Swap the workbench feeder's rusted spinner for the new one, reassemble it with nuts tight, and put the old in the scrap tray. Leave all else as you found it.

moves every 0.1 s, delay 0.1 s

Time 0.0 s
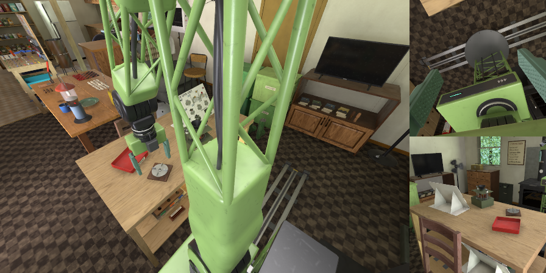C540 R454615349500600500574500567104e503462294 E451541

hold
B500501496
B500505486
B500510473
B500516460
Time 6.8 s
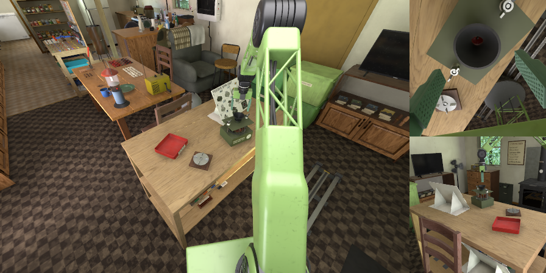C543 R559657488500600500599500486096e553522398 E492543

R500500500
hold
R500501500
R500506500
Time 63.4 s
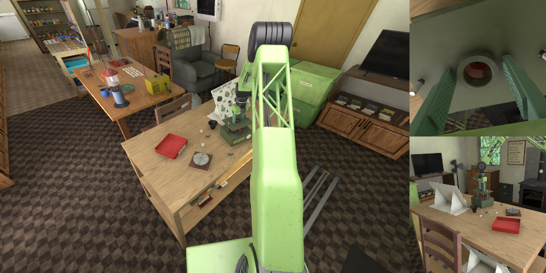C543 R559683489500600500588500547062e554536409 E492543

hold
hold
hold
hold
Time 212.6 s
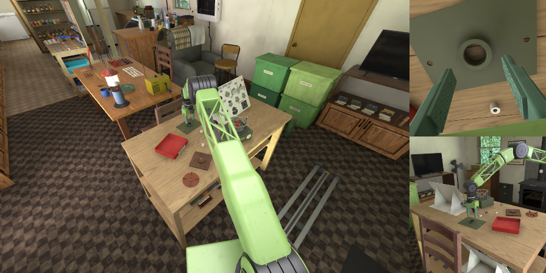C543 R468712523500600500567500575062e497591427 E492543

hold
R499500500
hold
hold
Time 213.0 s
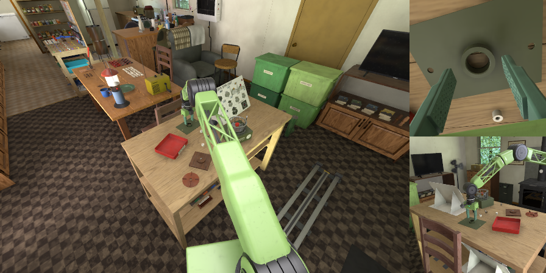C543 R467713524500600500567500574062e496592428 E492543

hold
R500507500
R500515500
R500519500
R501516499
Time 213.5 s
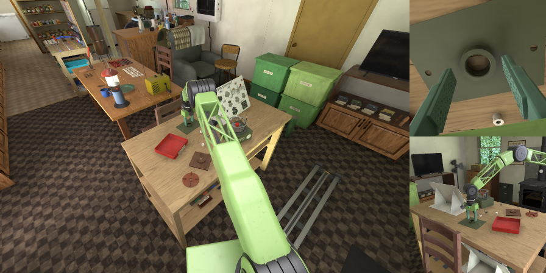C543 R467717523500600500567500574062e496596428 E492543

R501509499
hold
hold
R499500501500500500476
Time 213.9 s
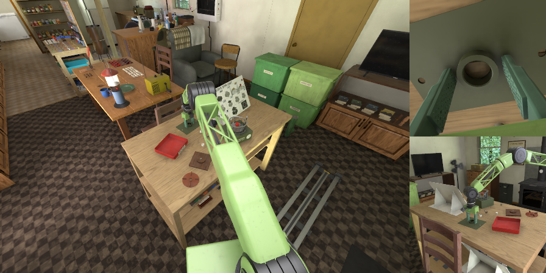C543 R467721523499600500567500574062e496597429 E492543

hold
R500500500
hold
hold
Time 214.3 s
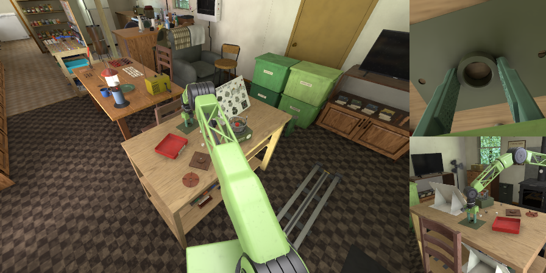C543 R467721523499600500567500574049e496597429 E492543

hold
R500495500
R500488500
R500483500
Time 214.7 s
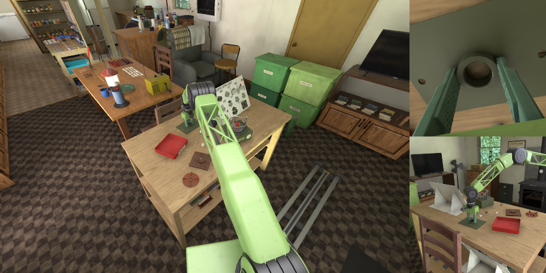C543 R467719523500600500567500574048e496596428 E492543

R500481500
R500487500
R500493500
R500498500
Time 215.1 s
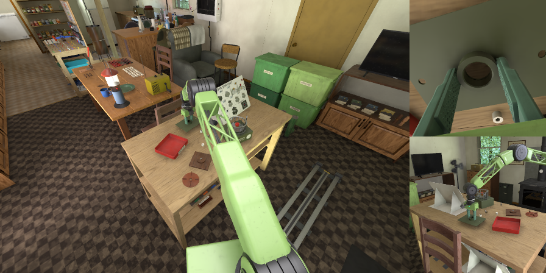C543 R467713523499600500567500574048e496592428 E492543

hold
hold
R504493497
R510486493500501500500
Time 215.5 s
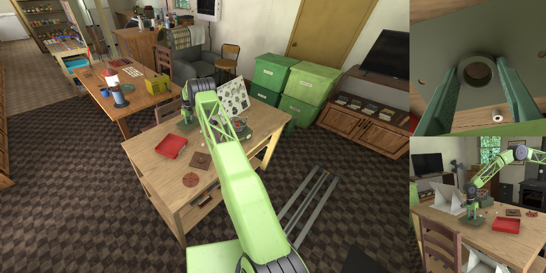C543 R468712523500600500567500575048e497590427 E492543

R518476487
R524471483500502500500
R530468480500503499500
R534469478500504499500
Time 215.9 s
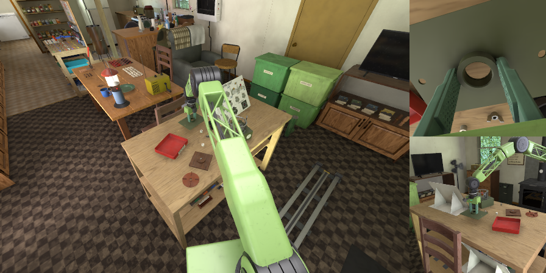C543 R478701516500600501569499572048e503573423 E492543

R536473478499504500500
R539474478499504500500
R540474480499505500500
R540473481499506500500
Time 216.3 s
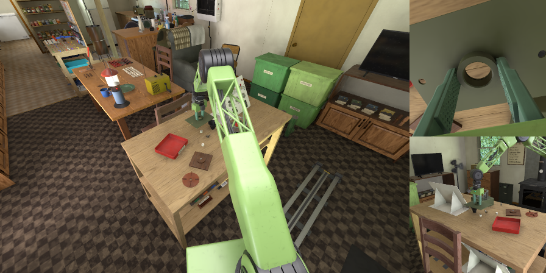C543 R495689507500600500574500568048e513554417 E492543

R540474482500506500500
R540475482500505500500
R541474483499505500500
R542475485499505500500
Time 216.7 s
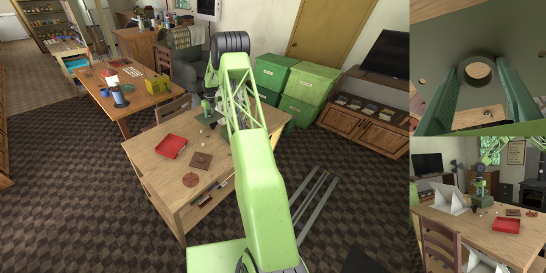C543 R513678499499600500579500561048e525540411 E492543

R543479486500506499500
R545483487500506499500
R547488488499505500500
R549492490499505500500
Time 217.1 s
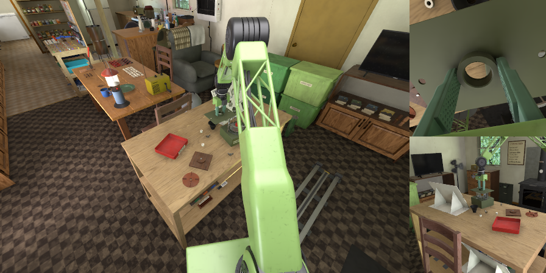C543 R532671493500600500584500554048e537531406 E492543

R550494492500505500500
R549495493500504500500
R544501494500503500500
R537507495500503500500
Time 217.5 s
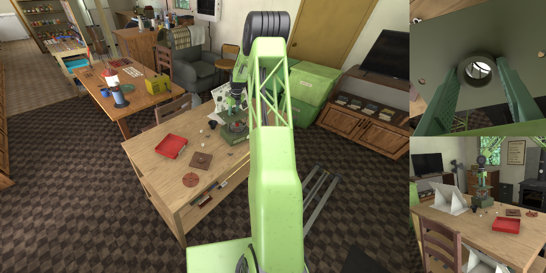C543 R553670490499600500587501549048e550529404 E492543

R522512497500502499500
R507513499
R500509500
R500503500
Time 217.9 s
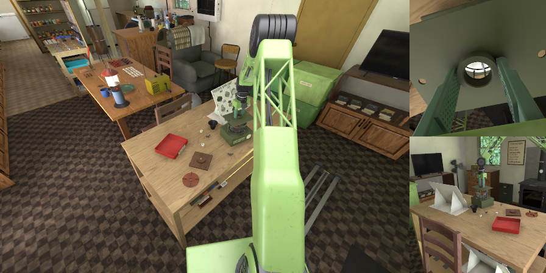C543 R559675489500600500588500547048e554531406 E492543

hold
hold
hold
hold
R499502500
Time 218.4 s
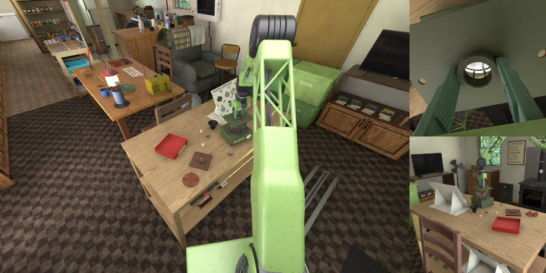C543 R559675489500600500588500547048e554531406 E492543

R499506500500501500500
R500508500
R500508500
R500510500
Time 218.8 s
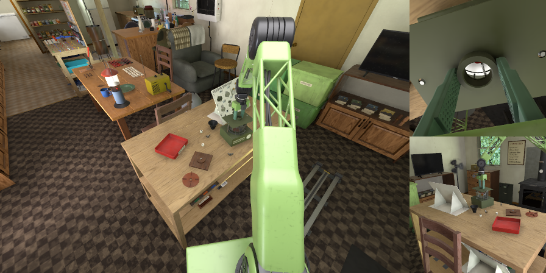C543 R559678489500600500589500546048e554533407 E492543

R500513500
R500511500
R500508500
hold
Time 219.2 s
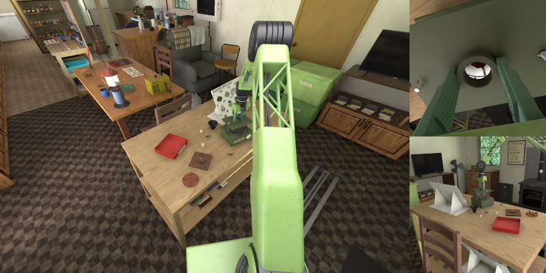C543 R559682489498600499589502546049e554536409 E492543

R501505500
hold
hold
R500501500500500501513
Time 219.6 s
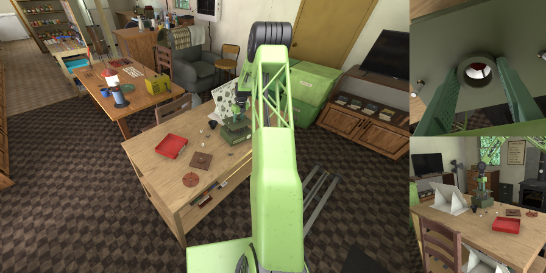C543 R559683489501600500589499546048e554536409 E492543

hold
hold
hold
R500498500
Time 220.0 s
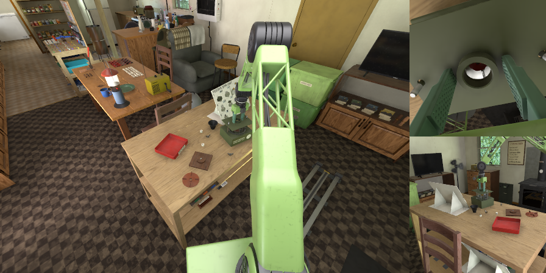C543 R559683489500600501589500546062e554536409 E492543

R500491500
R498483499500500500471
R487478495
R475477491
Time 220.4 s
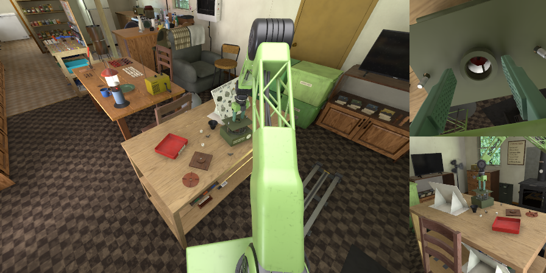C543 R557677488500600501589500546052e552532406 E492543

R463485487
R455495483
R451500483
R452500482
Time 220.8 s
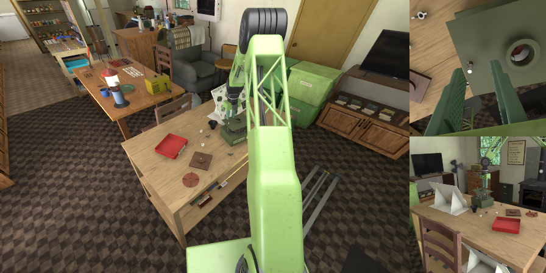C543 R538673481500600501589500546033e541526402 E492543

R454505482
R456513484
R462525487499499500500
R468536489
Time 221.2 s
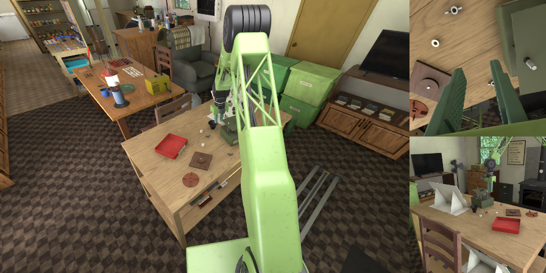C543 R519679474500600500588500547033e528526402 E492543

R471542489
R472542489
R472541489
R472541490
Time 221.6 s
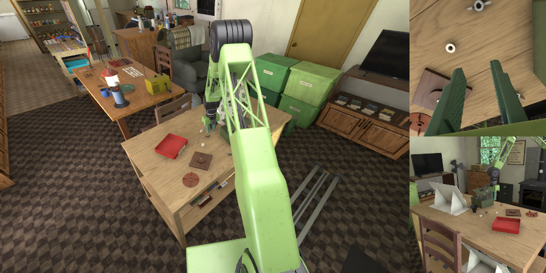C543 R507698469500600500588500547033e518537408 E492543

R473539490
R476535491
R485527494
R493519497
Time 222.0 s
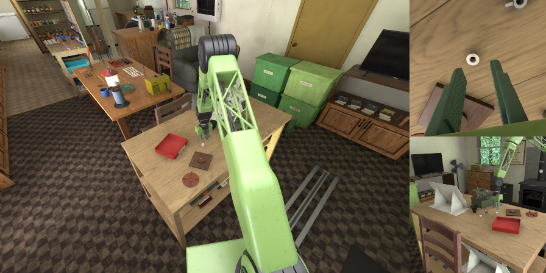C543 R497713466500600500588500547033e510548413 E492543

R498509499
R499503500
hold
hold
R500507500
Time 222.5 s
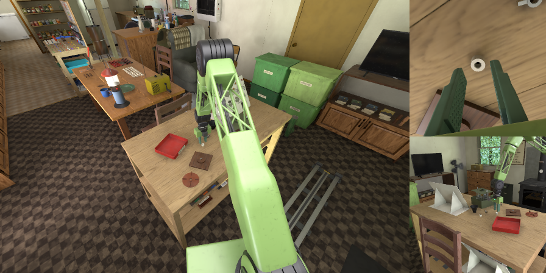C543 R496715466500600500588500547033e509549414 E492543

R500515499
R500518500
R500515500
R500509500
